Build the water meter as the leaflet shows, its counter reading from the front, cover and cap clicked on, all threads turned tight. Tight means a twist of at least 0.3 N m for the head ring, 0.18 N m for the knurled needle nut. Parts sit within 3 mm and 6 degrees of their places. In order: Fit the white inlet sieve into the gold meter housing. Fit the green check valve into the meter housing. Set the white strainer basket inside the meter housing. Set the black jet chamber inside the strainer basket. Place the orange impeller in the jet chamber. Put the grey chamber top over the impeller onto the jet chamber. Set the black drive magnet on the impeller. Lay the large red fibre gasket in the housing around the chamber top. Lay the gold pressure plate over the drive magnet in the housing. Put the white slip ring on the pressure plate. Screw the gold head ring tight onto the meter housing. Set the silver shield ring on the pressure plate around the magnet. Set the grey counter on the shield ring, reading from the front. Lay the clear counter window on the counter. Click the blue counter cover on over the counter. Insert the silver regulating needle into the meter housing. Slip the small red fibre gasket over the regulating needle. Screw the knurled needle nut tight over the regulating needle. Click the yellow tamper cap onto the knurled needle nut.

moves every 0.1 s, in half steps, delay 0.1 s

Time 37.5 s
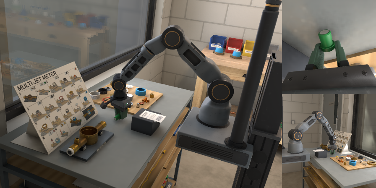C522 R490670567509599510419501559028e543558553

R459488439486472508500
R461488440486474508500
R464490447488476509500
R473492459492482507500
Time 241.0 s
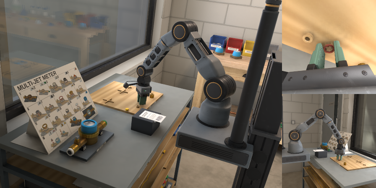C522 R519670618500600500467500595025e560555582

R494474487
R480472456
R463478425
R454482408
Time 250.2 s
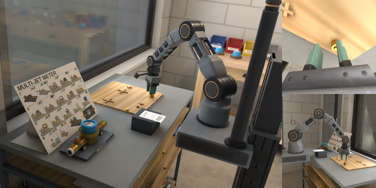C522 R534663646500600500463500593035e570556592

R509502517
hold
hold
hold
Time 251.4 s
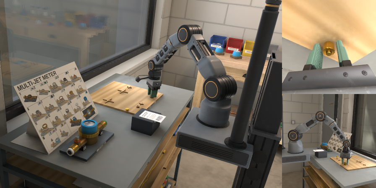C522 R535670647500600500463500593035e569560596

R500498500500500500479
hold
R500500500
hold
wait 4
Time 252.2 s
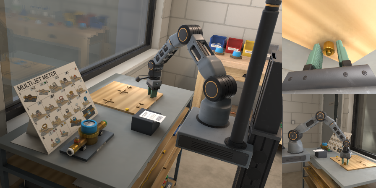C522 R535670647500600500463500593027e569560596

hold
hold
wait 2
R494490490500496500500
R486480476500492500500
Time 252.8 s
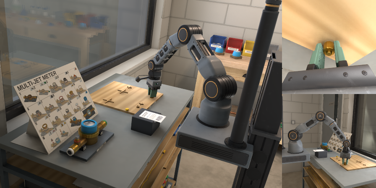C522 R535670647500600500463500593025e569560595

R474478445500486500500
R461480420500480500500
R452482403500476500500
R449482401498474499500
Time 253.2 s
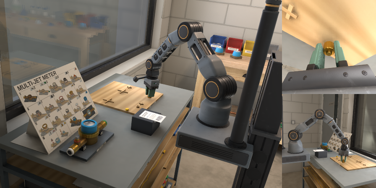C522 R529665634500600500452500588025e566553586

R448482398498474499500
R450482399500474500500
R450482399499472502500
R449482401497472501500
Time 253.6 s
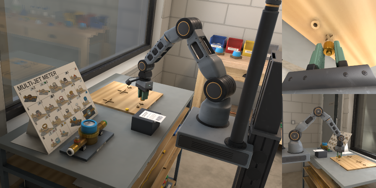C522 R518661613500600501436500577025e562548574

R449482401498474499500
R448480398500474500500
R450480399500474500500
R450480399499474502500
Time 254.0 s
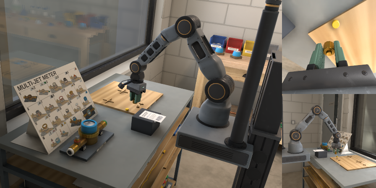C522 R506657591500600501422500563025e559546563

R449482401497474501500
R449482401498474499500
R447482400500474500500
R450482399500474500500
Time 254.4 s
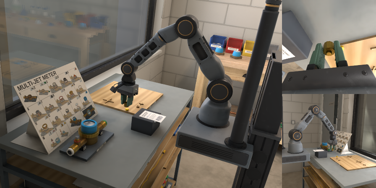C522 R496653570501600501412500547025e556546553

R449480401499474502500
R449480401497472501500
R449480401498472499500
R449482401500474500500
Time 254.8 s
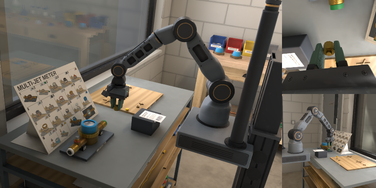C522 R485649549500600500404500528025e552548544

R447482400499474502500
R450482399499474502500
R449480401500474500500
R449480401500474500500
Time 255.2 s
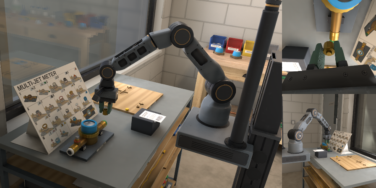C522 R473645527500600501400500509025e546554535

R449482401498474499500
R450482399497474501500
R450482399499474502500
R451486402499474502500
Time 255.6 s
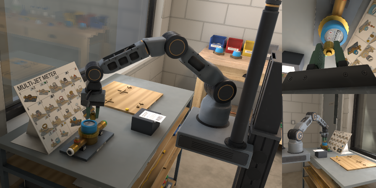C522 R462642506501600500401501490025e539566525

R457512415500470500500
R465540433500470500500
R478550462499476502500
R491542488499486502500
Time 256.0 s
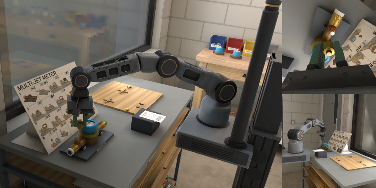C522 R454646489501600501405501469025e533585517

R499522502499494502500
R499508502
hold
hold
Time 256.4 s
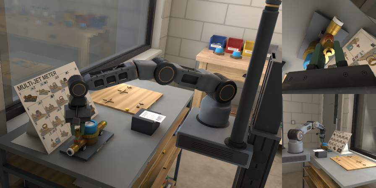C522 R454651489500600501406500465025e532586517

hold
R500504500
R500508500
R500512500
R500512500
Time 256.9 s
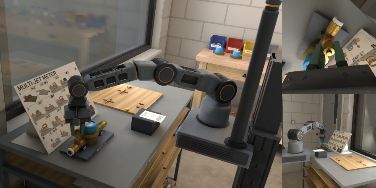C522 R454652489500600501406500465025e532587517

R500512500
R500510500
R502510501
R502510501
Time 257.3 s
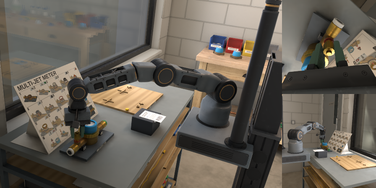C522 R454654489500600501406500465025e532587517

R499508502
R500504500
hold
hold
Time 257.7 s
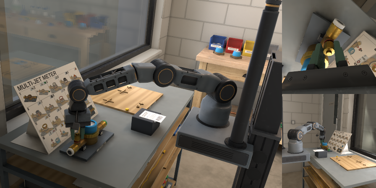C522 R454656489500600501406500465025e532588517

R500502500500544500506
R500502500500590500500
R500502500500610500500
R500502500500610500500
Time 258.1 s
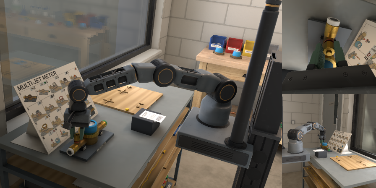C522 R454656489500600501403500526025e532588517

R500502500500610500500
R500502500500612500500
R500502500500612500500
R500502500500610500500
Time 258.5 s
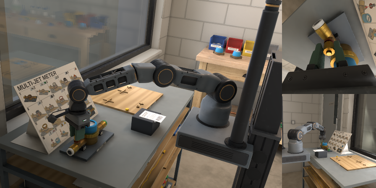C522 R454656489500600501444500583025e532588517

R500502500500610500500
R500502500500612500500
R500502500500612500500
R500502500500610500500
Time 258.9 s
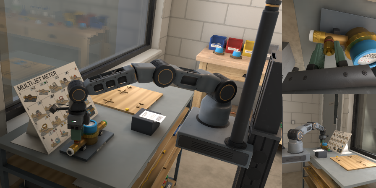C522 R454656489500600500532499595025e532588517

R500502500500610500500
R500502500500610500500
R500502500500610500500
R500502500500610500500
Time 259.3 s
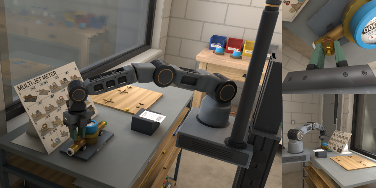C522 R454656489500600500586500552025e532588517

R500502500500610500500
R500502500500610500500
R500502500500612500500
R500502500500612500500
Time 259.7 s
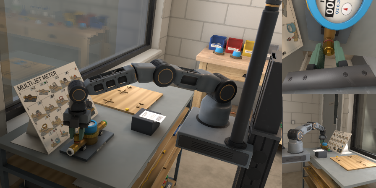C522 R454656489500600500596500473025e532588517

R500502500500610500500
R500502500500602500500
R500502500500566500500
hold
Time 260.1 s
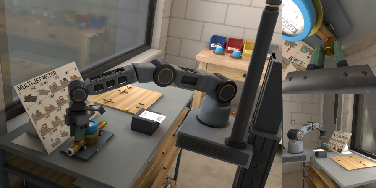C522 R454656489500600500558500419025e532588517

R500502500500504500500
hold
hold
R500500500500500500500
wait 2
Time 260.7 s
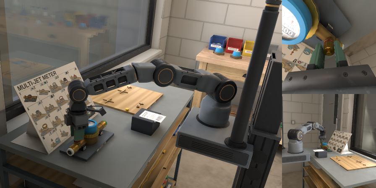C522 R454656489500600500556500417025e532588517

hold
R500500500500500500510
R500500500500500500507
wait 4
R500500500500496500500
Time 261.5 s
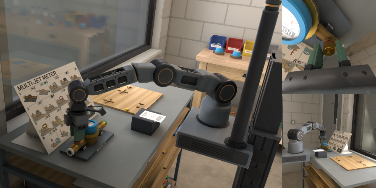C522 R454656489500600500556500417032e532588517

R500500500500464500500
R500502500500424500500
R499502502500402500500
R499500502500396500500
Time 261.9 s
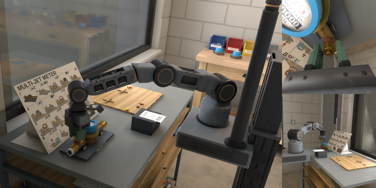C522 R454656489500600500587500450032e532588517

R500500500500396500500
R500500500500394500500
R500500500500396500500
R500500500500396500500
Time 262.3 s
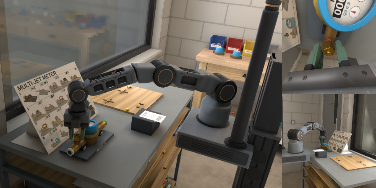C522 R454656489500600500597500525032e532588517

R500500500500396500500
R500500500500396500500
R502500501500396500500
R502500501500396500500
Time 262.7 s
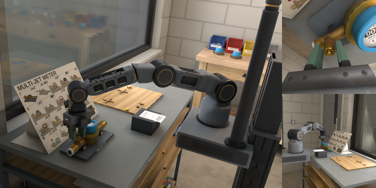C522 R454656489500600500553500585032e532588517

R500500500500394500500
R500500500500394500500
R500500500500396500500
R500498500500396500500
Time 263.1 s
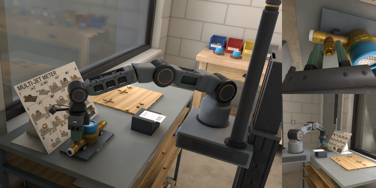C522 R454656489500600500478500598032e532588517

R500500500500396500500
R500500500500396500500
R500500500500396500500
R500500500500396500500
